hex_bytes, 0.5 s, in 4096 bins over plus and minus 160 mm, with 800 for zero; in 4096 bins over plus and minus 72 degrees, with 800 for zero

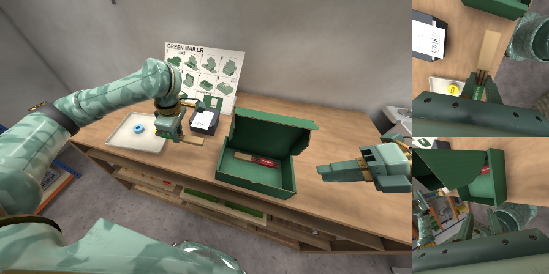R 303 326 152, -68 70 20, 68 71 -19, 30. L -97 360 307, 1 100 7, -25 7 -96, 22. Base. Head 17 50. Camera 1298, 0 77 64, 100 0 0

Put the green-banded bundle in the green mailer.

800800800800800800BA7E52A2A7E082580782ED98800800800800800
